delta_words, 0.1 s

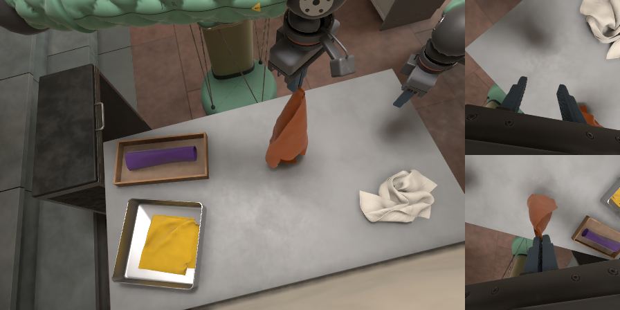R 79 428 306, 0 100 0, -73 0 -68, 3. L 393 619 388, 0 100 0, -54 0 -84, 51. Base. Camera 830, -9 93 35, 99 10 0

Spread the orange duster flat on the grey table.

R right 0 open 3 L left 6 down 4 near 2 tipaway 1 ccw 2 tipleft 2 B500500500
